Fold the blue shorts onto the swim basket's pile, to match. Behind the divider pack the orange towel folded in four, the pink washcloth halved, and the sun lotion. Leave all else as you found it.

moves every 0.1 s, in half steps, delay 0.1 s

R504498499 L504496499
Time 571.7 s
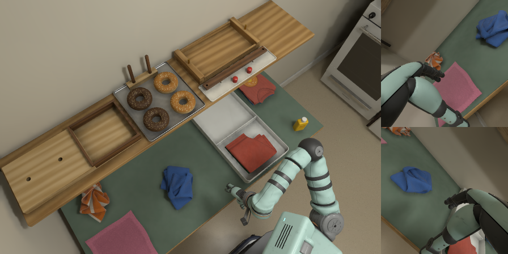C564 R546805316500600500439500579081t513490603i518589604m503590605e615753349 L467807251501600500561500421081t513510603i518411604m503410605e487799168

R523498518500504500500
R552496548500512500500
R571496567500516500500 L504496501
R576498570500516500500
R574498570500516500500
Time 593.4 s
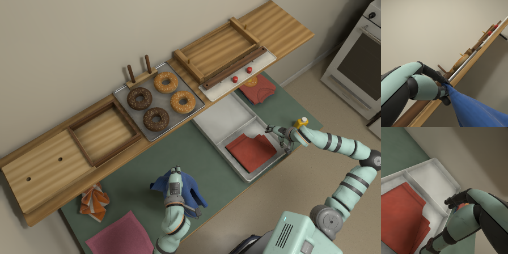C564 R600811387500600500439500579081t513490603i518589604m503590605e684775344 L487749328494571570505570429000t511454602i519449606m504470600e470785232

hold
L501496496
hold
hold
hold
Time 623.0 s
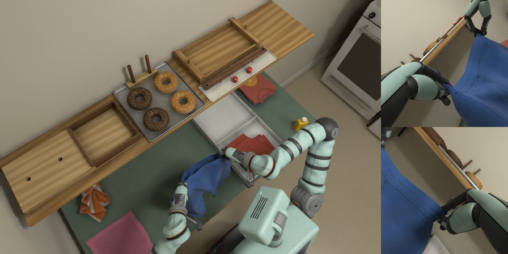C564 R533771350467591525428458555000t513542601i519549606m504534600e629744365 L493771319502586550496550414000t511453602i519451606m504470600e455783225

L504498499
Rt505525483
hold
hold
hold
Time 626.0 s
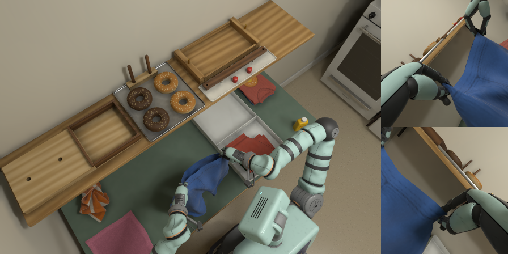C564 R533771350467591525428458555000t513542601i519548606m504534599e629744365 L493771319502586550496550414000t511453602i519451606m504470600e455783225

hold
hold
hold
hold
hold
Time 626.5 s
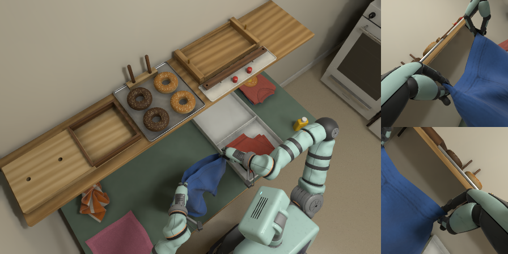C564 R533771350467591525428458555000t513542601i519548606m504534599e629744365 L493771319502586550496550414000t511453602i519451606m504470600e455783225

hold
hold
hold
hold
hold
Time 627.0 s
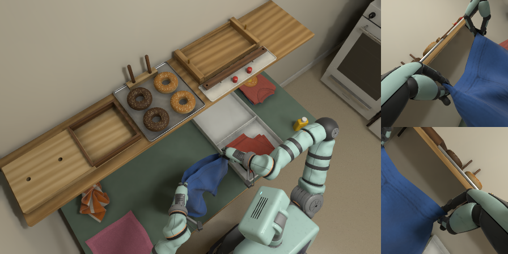C564 R533771350467591525428458555000t513542601i519548606m504534599e629744365 L493771319502586550496550414000t511453602i519451606m504470600e455783225

hold
hold
hold
hold
hold
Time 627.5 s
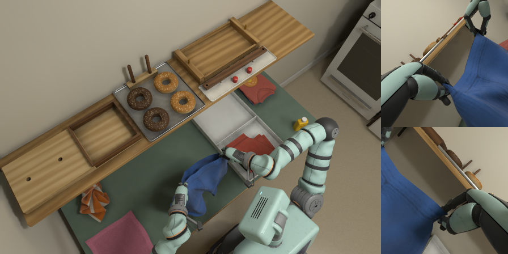C564 R533771350467591525428458555000t513542601i519548606m504534599e629744365 L493771319502586550496550414000t511453602i519451606m504470600e455783225

hold
hold
hold
hold
hold
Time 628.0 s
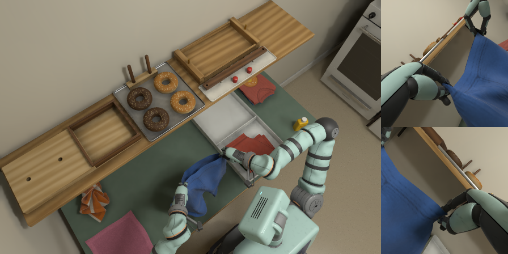C564 R533771350467591525428458555000t513542601i519548606m504534599e629744365 L493771319502586550496550414000t511453602i519451606m504470600e455783225

hold
hold
hold
hold
hold
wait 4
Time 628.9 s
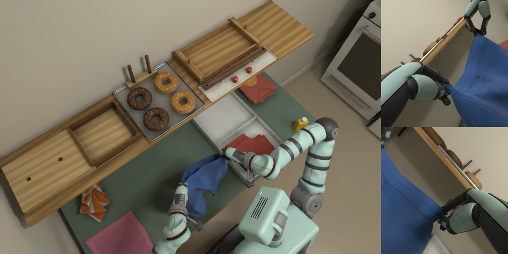C564 R533771350467591525428458555000t513542601i519548606m504534599e629744365 L493771319502586550496550414000t511453602i519451606m504470600e455783225

hold
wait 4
R495500510505500509500 L493500511506498500500
R489502523512498517500 L484502522515496499500
R487504530515496518500 L482506527518496498500
R487506530515496518500 L483506527519496500500
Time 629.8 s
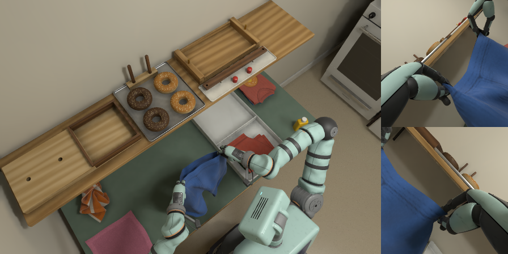C564 R530772354458585531432448551000t513542601i519548606m504534599e629747368 L490772323501582558498558418000t511453602i519451606m504470600e454787225

R486506528515496518500 L483504525519496500500
R488504527513496519500 L483504525519496500500
R488504527513496519500 L483504525519496500500
R486506528515498518500 L483504527519496500500
R486506528515498518500 L482506527519496500500
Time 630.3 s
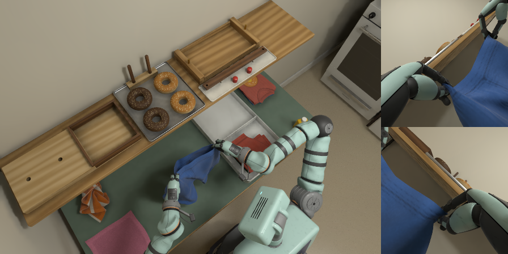C564 R525774363443572539441431541000t513542601i519548606m504534599e629755374 L484774331499570571501571430000t511453602i519451606m504470600e452796228

R485506526513496519500m500498500 L481506525519496500500
R485506526513496521500 L483506525519496500500e496560531
R485504530515496518500 L482504527519496500500
R475502540510500511500m500499500 L475502540513494500500
R466500549504502507500 L466500551506492500500
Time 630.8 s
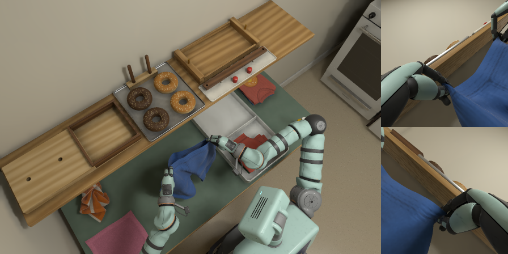C564 R519775372431557545452418531000t513542601i519548606m504532599e627763379 L477775340496558582503582442000t510453602i519451606m504470600e451809236

R461498555501502504500 L461498555504490501500
R461498555501504504500e473512509 L461498555504490501500
R463496552503504503500 L463496552504490501500
R463496552503504503500 L463496552503492501500
R463496554503504503500 L463496552503492501500
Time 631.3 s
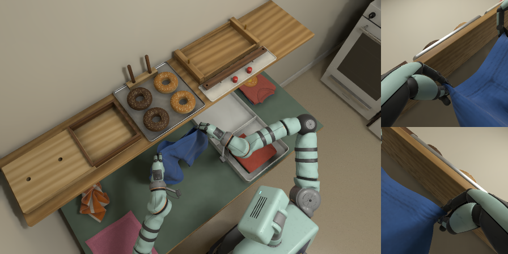C564 R508775386431555547454417531000t512542601i519548606m504532599e621766381 L466776354489555583507583445000t511453602i519451606m504470600e451813247

R461498555503502503500e466514507 L463498554504490501500
R461498555501502504500e463510504 L461498555504490501500
R461498555501504504500 L463496552504492501500
R461496553501504504500 L463498552504492501500
R463496552504504505500 L461496553504490501500
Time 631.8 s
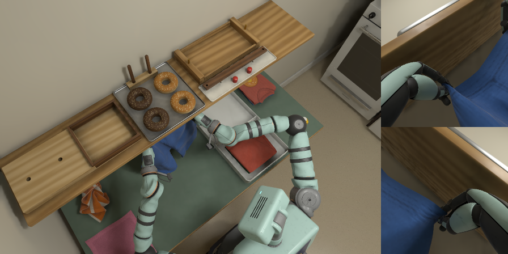C564 R495776403431553550458415531000t512542601i519548606m504532599e609771383 L453776371482553583511585449000t511453602i519451606m504470600e454815263

R463496554e456516500 L461496553504490501500
R464496552501504504500e453512497 L464496552504490501500
R472494537 L473496539
R482494523 L480494523
R489492516 L486492515
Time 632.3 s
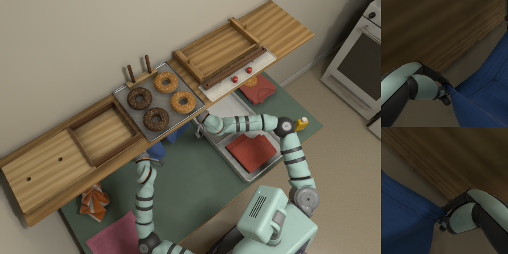C564 R485776416432551553460414531000t512542601i519548606m504532599e600774382 L443777384477551583514586451000t511453602i519451606m504470600e458813273

R489494516 L488494515
R487496519 L487496519
R489498518 L489496518
R495498510 L495496510
hold
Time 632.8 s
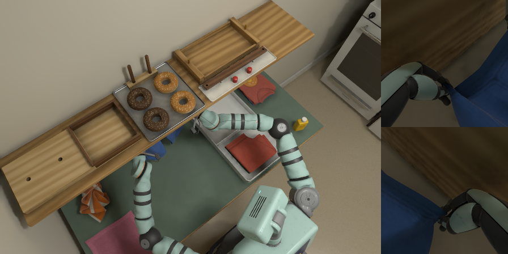C564 R482776420432550553460414531000t512542601i519548606m504532599e596775381 L440777388477551583514586451000t511453602i519451606m504470600e459811276

hold
hold
hold
L502498499
hold
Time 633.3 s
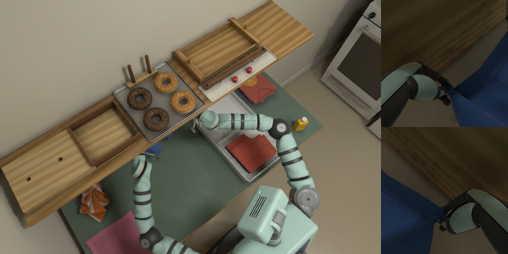C564 R482776420432550553460414531000t512542601i519548606m504532599e596775381 L440776388477551583514586451000t511453602i519451606m504470600e459811277

hold
hold
hold
hold
R503496497
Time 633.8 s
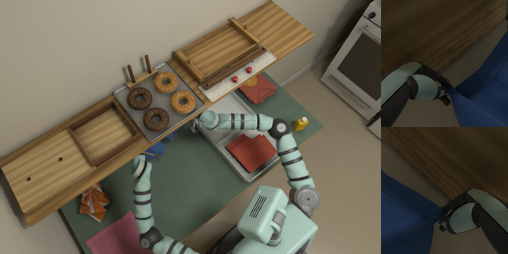C564 R482776420432550553460414531000t512542601i519548606m504532599e596775381 L440776388477551583514586451000t511453602i519451606m504470600e459811277

hold
hold
L503496497
hold
R501496497
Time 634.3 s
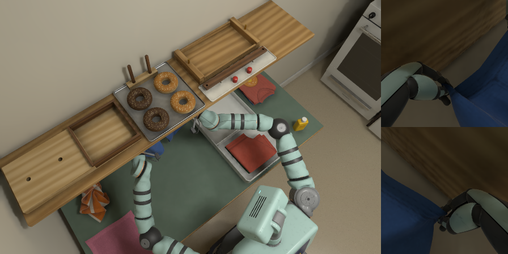C564 R482776420432550553460414531000t512542601i519548606m504532599e596775381 L440776388477551583514586451000t511453602i519451606m504470600e459811277

R503496497 L503496497
R515504480499498496500 L515504480496502499500
R530516463496494493500e529490505 L529514461491506499500
R537520452493492492500e535484505 L538518449489508499500
R538520449493494492500 L539520447489508497500
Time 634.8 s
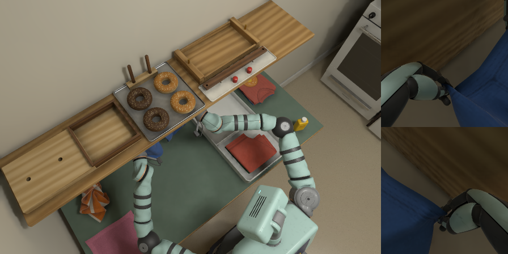C564 R487779414432554549456416532000t512542601i519548606m504532599e602773382 L445780382480555581512584446000t511453602i519451606m504470600e457812270

R538522449492494490500 L538522449489508497500
R535524453492494488500 L535522453489508497500
R534532455491494486500 L536532455484510497500
R535540453490492482500e528486497 L537542452478510497500
R537544452489492480500e523482494 L537546452477510499500
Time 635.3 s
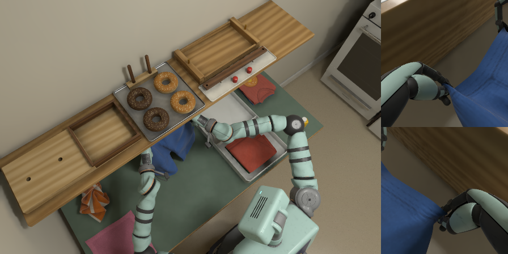C564 R496788402436564542446423534000t512542601i519548606m504532599e610771383 L454788370487564575510577436000t510453602i519451606m504470600e453813259

R535546453489494480500 L535546453477510499500
R534546455487494479500 L535546453476510497500
R536548455487494479500 L536550455476510497500
R536548455489492480500 L534548455477510499500
R534548455489492480500 L536546455476510497500
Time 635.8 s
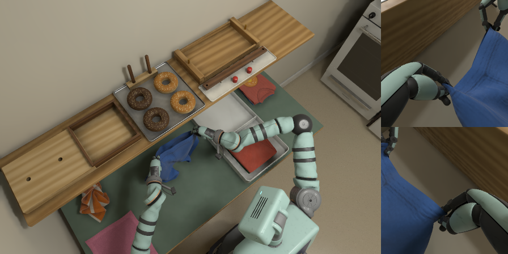C564 R507803388448580530429441537000t512543601i519548606m504532599e618767382 L465804356494580559504559420000t510452601i519451606m504470600e451810245

R533548453487494479500e506486494 L536546455474510498500
R536548455487494479500 L534546455477510499500
R536546455489494478500 L534546455477510499500
R534546455489494480500 L536548455476510497500
R530546458489492480500 L533546460478510499500
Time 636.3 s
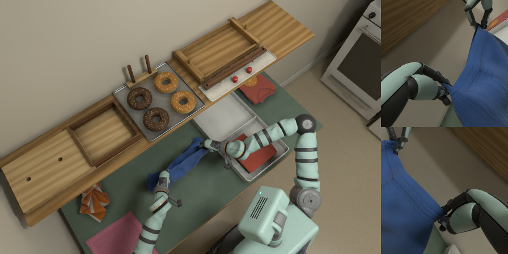C564 R516818375464591518417459538000t512543600i519548606m504532599e620765381 L475818343501592540497540408000t510452601i519451606m504470600e451807236

R527544461492492482500 L529542465480508502500
R524540465492492484500 L527540466480508502500
R525540467492494482500 L527540466482508502500
R525540467494494481500e484492497 L527540468482508502500
R524542465494492483500 L527540468482508504500
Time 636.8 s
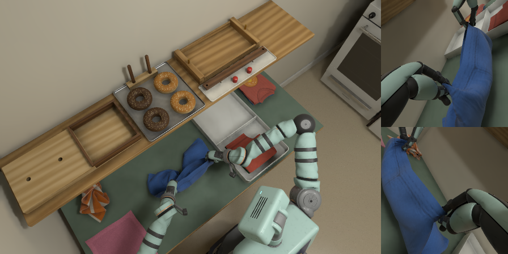C564 R524831366479597509409477534000t512543600i519548606m504532599e618765381 L482831333502597523489523403000t510452601i520451606m504470600e451806233

R526542464492492484500 L527540466482506504500
R525540467492492484500 L527540466480506502500
R527542466494492483500 L529540467480508502500
R527542466494494483500 L529540467482508502500
R524542465494494483500 L527542468482508502500
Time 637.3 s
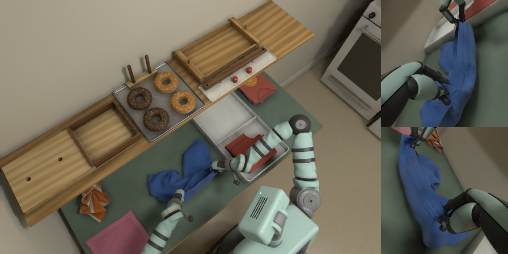C564 R530842357493600503405492529000t512543600i519548606m504532599e615766381 L489842325500600507483507402000t510452601i520451606m504470600e451807233

R524540465494492483500 L527540468482508504500
R522534470495494485500 L522532472486506502500
R517526475496494489500 L520526477488506502500
R516522480497494491500 L518522479491506503500
R516522480497496491500e478502497 L516520480491506503500
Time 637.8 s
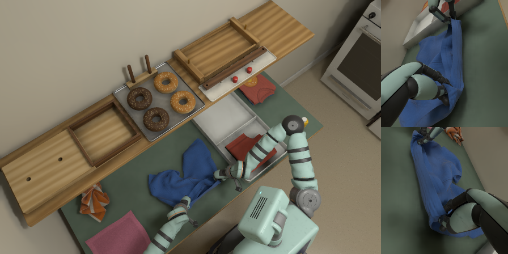C564 R537853349508600499403508522000t512543600i519548606m504532599e608769382 L495853316498600493476492403000t510451601i520451605m504470600e451809234

R516520478497496491500 L516520480491506503500
R516520478497496492500 L516520480491504503500
R516522480497496492500 L516522480492504503500
R515520480497496491500 L517520482492506503500
R510512486 L513512487494504500500
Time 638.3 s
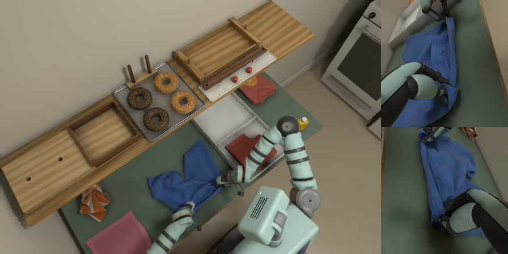C564 R541860343516599497403516518000t512544600i519548606m504532599e602770381 L499860311495599485471484406000t510451601i520451605m504470600e451812236

R506504494
L503498497
hold
R502496499
hold
L500498500
